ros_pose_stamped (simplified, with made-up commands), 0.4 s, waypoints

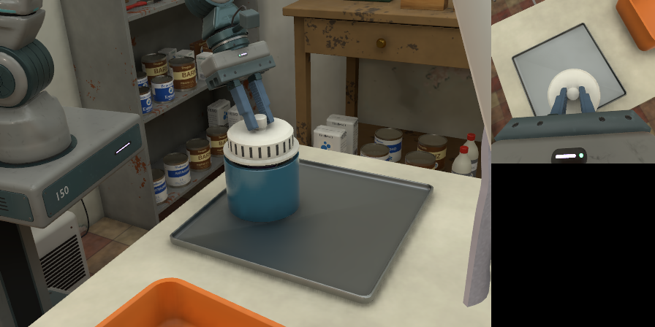R 524 41 166, 44 -25 -86, -50 -86 -1, 23. Camera 856 -758 525, -37 81 -45, 92 38 -6
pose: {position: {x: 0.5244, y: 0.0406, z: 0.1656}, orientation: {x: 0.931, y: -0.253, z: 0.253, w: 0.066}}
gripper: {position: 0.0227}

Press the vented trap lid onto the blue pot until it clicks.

pose: {position: {x: 0.5237, y: 0.0410, z: 0.1588}, orientation: {x: 0.931, y: -0.252, z: 0.253, w: 0.066}}
gripper: {position: 0.0000}
